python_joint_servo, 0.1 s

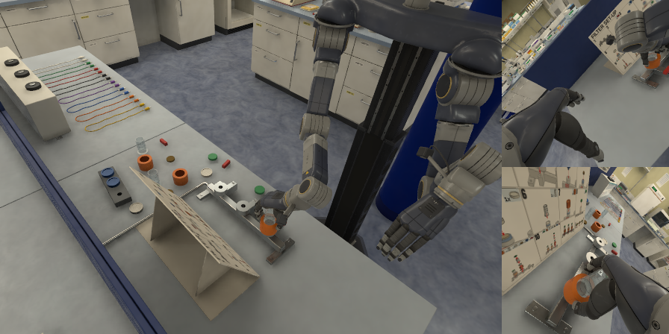R joints -34 47 -4 41 -30 -107 116, 521 -30 107, -1 0 -100, 10 -99 0, 52, tips 16 12 124, 24 79 125, 7 79 125, -10 43 56, -22 42 51. L joints 42 29 -17 115 33 -108 -20, 443 300 292, 0 0 -100, -96 28 0, 96, tips 15 12 123, 21 -106 124, 4 -106 125, -13 -107 122, -28 -104 102. Torso joints 765. Base. Camera 1007 328 895, -54 -50 -68, -71 70 4
right.servo_j([-0.587, 0.816, -0.070, 0.724, -0.520, -1.859, 2.024])
right.gripper.move(0.052)
right.move_thumb(0.016, 0.012, 0.124)
right.move_index(0.024, 0.079, 0.125)
right.move_middle(0.007, 0.079, 0.125)
right.move_ring(-0.010, 0.043, 0.056)
right.move_little(-0.022, 0.042, 0.051)
left.servo_j([0.739, 0.501, -0.301, 2.006, 0.581, -1.890, -0.357])
left.gripper.move(0.096)
left.move_thumb(0.015, 0.012, 0.123)
left.move_index(0.021, -0.106, 0.124)
left.move_middle(0.004, -0.106, 0.125)
left.move_ring(-0.013, -0.107, 0.122)
left.move_little(-0.028, -0.104, 0.102)
torso.move(0.765)
base.move(0.000, 0.000, 0.000)

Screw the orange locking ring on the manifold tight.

right.servo_j([-0.585, 0.816, -0.070, 0.725, -0.521, -1.859, 2.022])
right.gripper.move(0.055)
right.move_thumb(0.016, 0.010, 0.124)
right.move_index(0.024, 0.081, 0.125)
right.move_middle(0.007, 0.081, 0.125)
right.move_little(-0.021, 0.041, 0.052)
